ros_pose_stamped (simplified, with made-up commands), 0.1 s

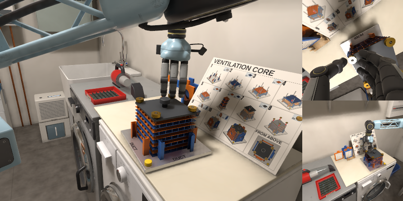R 662 -138 189, 0 0 -100, -82 -57 0, 31, tips 0 -28 176, 30 26 178, 0 27 178, -30 26 178. Base. Camera 92 -519 402, 71 60 -36, 65 -76 3
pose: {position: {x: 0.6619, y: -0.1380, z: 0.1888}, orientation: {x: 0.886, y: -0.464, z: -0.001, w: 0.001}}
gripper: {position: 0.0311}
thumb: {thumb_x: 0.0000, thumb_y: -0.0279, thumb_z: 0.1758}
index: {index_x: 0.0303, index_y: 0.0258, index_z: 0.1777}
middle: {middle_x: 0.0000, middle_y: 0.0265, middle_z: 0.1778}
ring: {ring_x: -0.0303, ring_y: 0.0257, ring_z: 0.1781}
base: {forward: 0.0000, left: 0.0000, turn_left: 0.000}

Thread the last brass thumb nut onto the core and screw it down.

pose: {position: {x: 0.6645, y: -0.1369, z: 0.1816}, orientation: {x: 0.886, y: -0.464, z: -0.001, w: 0.003}}
gripper: {position: 0.0221}
thumb: {thumb_x: 0.0000, thumb_y: -0.0229, thumb_z: 0.1758}
index: {index_x: 0.0303, index_y: 0.0218, index_z: 0.1777}
middle: {middle_x: 0.0000, middle_y: 0.0225, middle_z: 0.1778}
ring: {ring_x: -0.0303, ring_y: 0.0207, ring_z: 0.1781}
base: {forward: 0.0001, left: -0.0001, turn_left: 0.000}
